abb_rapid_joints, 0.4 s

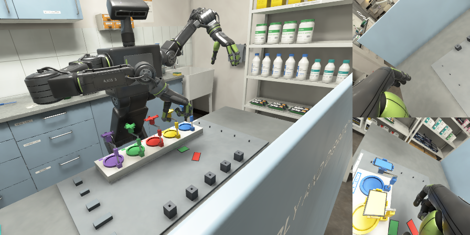R joints 87 46 -85 110 90 -56 -3, 455 -76 129, 1 1 -100, 41 91 1, 33, tips 15 13 109, 15 80 111, 6 43 74, -10 40 66, -21 39 59. L joints -7 129 28 123 103 -57 53, 414 258 300, 0 0 -100, -100 0 0, 96, tips 15 12 123, 21 -106 124, 4 -106 125, -13 -107 122, -28 -104 102. Torso joints 440. Base. Camera 961 -512 423, -70 59 -39, 66 75 -6
T_ROB_R: MoveAbsJ [87.3,45.8,-85.4,109.7,90.3,-55.5,-2.5], vmax, fine, tool0;
T_ROB_R: g_MoveTo 33.4;
T_ROB_R: Set_thumb [14.9,13.4,109.2];
T_ROB_R: Set_index [15.5,80.2,110.5];
T_ROB_R: Set_middle [6.4,43.3,74.0];
T_ROB_R: Set_ring [-9.6,40.2,66.4];
T_ROB_R: Set_little [-21.3,39.1,59.2];
T_ROB_L: MoveAbsJ [-7.2,129.0,27.9,123.3,102.5,-57.0,53.4], vmax, fine, tool0;
T_ROB_L: g_MoveTo 96.0;
T_ROB_L: Set_thumb [15.0,12.0,123.1];
T_ROB_L: Set_index [21.1,-105.6,124.2];
T_ROB_L: Set_middle [4.0,-106.2,125.3];
T_ROB_L: Set_ring [-12.6,-106.9,121.5];
T_ROB_L: Set_little [-28.2,-104.4,102.2];
Set_torso [440.3];
Set_base [0.0,0.0,0.0];

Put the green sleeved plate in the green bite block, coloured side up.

T_ROB_R: MoveAbsJ [78.5,41.0,-85.8,95.9,101.2,-54.9,-35.0], vmax, fine, tool0;
T_ROB_R: g_MoveTo 33.2;
T_ROB_R: Set_thumb [15.3,13.8,108.7];
T_ROB_R: Set_index [15.7,79.8,109.9];
T_ROB_R: Set_middle [6.4,43.6,73.6];
T_ROB_R: Set_ring [-9.6,40.2,66.5];
T_ROB_R: Set_little [-21.1,39.5,58.8];
T_ROB_L: MoveAbsJ [-7.0,128.9,27.9,123.4,102.5,-57.1,53.5], vmax, fine, tool0;
